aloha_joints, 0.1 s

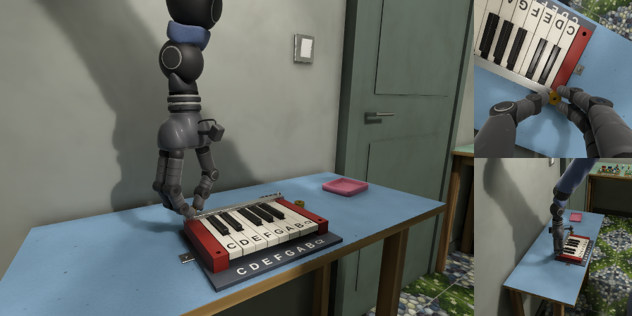R joints 129 19 135 111 25 19 114, 544 -696 867, -1 1 -100, 86 52 0, 12, tips 0 -18 176, 15 16 178, -15 16 177. Torso joints 665. Base. Camera 608 -241 1047, -33 -92 -20, -94 34 -1
[2.252, 0.326, 2.354, 1.935, 0.445, 0.323, 1.996, 0.08, 0.000, -0.018, 0.176, 0.015, 0.016, 0.178, -0.015, 0.016, 0.177, 0.665, 0.000, 0.000, 0.000]

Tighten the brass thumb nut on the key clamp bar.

[2.290, 0.361, 2.398, 1.940, 0.359, 0.332, 2.399, 0.00, 0.000, -0.011, 0.173, 0.015, 0.010, 0.175, -0.015, 0.010, 0.175, 0.665, 0.000, 0.000, 0.000]
